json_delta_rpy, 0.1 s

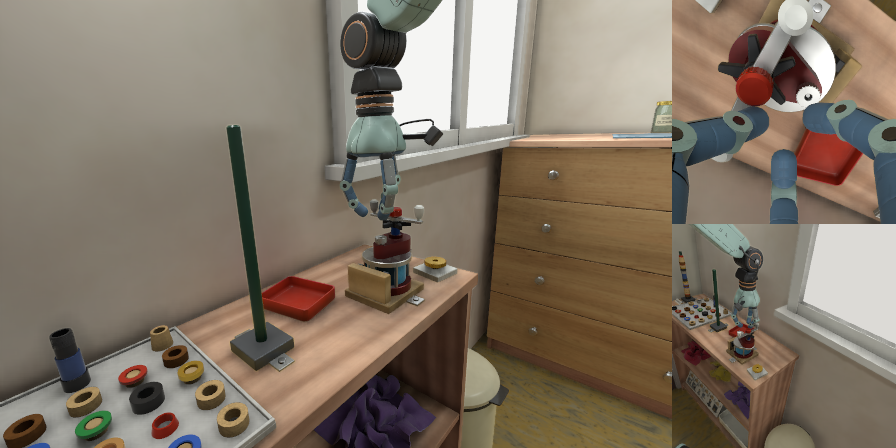R 446 -211 152, 0 0 -100, 36 93 0, 27, tips 0 -20 145, 20 11 147, -20 11 146. Base. Camera 302 323 289, 37 -89 -28, -93 -37 -5

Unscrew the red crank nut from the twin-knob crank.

{"arm": {"position": {"x": -6.6, "y": 2.0, "z": 0.0}, "grip": 0.20}}
